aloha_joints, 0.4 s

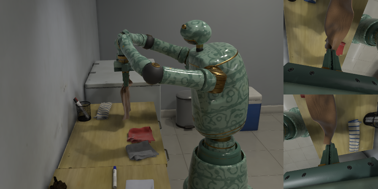R joints 125 24 -86 89 153 -128 23, 532 -99 1016, 0 -1 -100, 100 0 0, 2. L joints 118 21 -77 87 154 -138 31, 535 84 1015, -1 0 -100, -100 1 1, 2. Torso joints 184. Base. Camera 499 1614 1482, -3 -94 -33, -100 4 -3
[2.065, 0.375, -1.345, 1.521, 2.689, -2.404, 0.539, 0.02, 2.180, 0.427, -1.497, 1.562, 2.673, -2.236, 0.407, 0.02, 0.184, 0.000, 0.000, 0.000]

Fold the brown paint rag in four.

[2.063, 0.382, -1.343, 1.526, 2.689, -2.404, 0.537, 0.03, 2.181, 0.419, -1.499, 1.557, 2.674, -2.236, 0.410, 0.03, 0.184, 0.000, -0.041, 0.001]
